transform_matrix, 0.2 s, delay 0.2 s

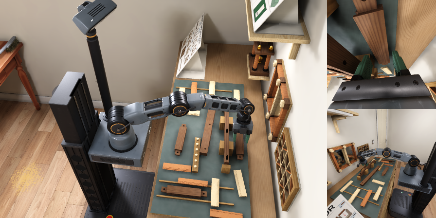R 681 76 66, 0 -34 -94, 100 1 0, 52. Base. Camera 477 -956 1322, -13 68 -72, 99 16 -3
matrix: -0.010 1.000 0.004 0.681 0.939 0.011 -0.343 0.076 -0.343 0.000 -0.939 0.066; gripper: 0.052
base: 0.000 0.000 0.000

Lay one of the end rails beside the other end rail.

matrix: -0.019 1.000 0.007 0.681 0.939 0.020 -0.343 0.076 -0.343 0.000 -0.939 0.038
base: 0.000 0.000 -0.001
